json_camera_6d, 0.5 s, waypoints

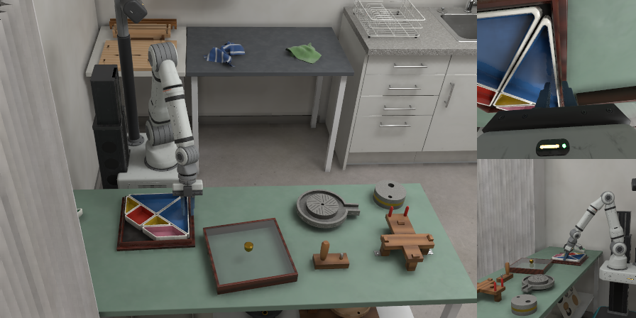R -192 200 1985, -2 96 27, 99 -2 11, 22. Base. Camera 1419, 3 -79 -61
{"arm": {"position": [-0.192, 0.200, 1.985], "rotation": [-0.114, -0.275, 0.955, 0.993, -0.015, 0.115], "gripper": 0.022}, "base": [0.000, 0.000, 0.000]}

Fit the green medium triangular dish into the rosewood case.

{"arm": {"position": [-0.222, 0.171, 1.963], "rotation": [-0.020, -0.275, 0.961, 0.998, 0.046, 0.034], "gripper": 0.022}, "base": [0.000, 0.000, 0.000]}
